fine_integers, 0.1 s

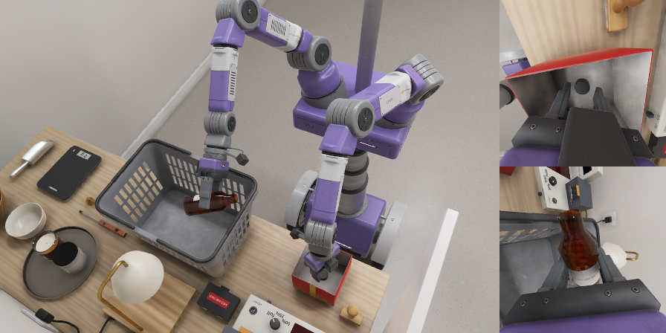R 630 -197 1174, 80 21 -56, 56 5 82, 53. L 585 121 943, 4 6 -100, 93 -36 2, 45. Camera 1011 287 2113, -46 -38 -80, -49 86 -13
62981,-19745,117384,15399,18197,10366,5268,58508,12086,94257,-25688,-17590,-1091,4454

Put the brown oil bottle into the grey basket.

63729,-22602,113873,15387,19560,8196,4272,58499,12120,96981,-25881,-17828,-1460,4454
